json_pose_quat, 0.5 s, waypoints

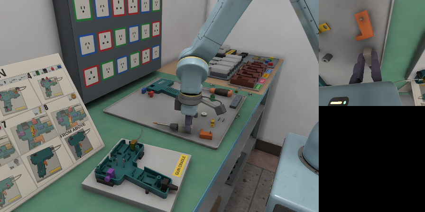R 447 121 32, 0 0 -100, -27 96 0, 16. Base. Camera 200 674 414, 48 -75 -46, -84 -55 1
{"arm": {"position": [0.447, 0.121, 0.032], "rotation": [0.002, 0.138, -0.990, 0.001], "gripper": 0.016}, "base": [0.000, 0.000, 0.000]}

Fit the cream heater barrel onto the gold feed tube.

{"arm": {"position": [0.447, 0.122, 0.045], "rotation": [0.002, 0.135, -0.991, 0.001], "gripper": 0.009}}
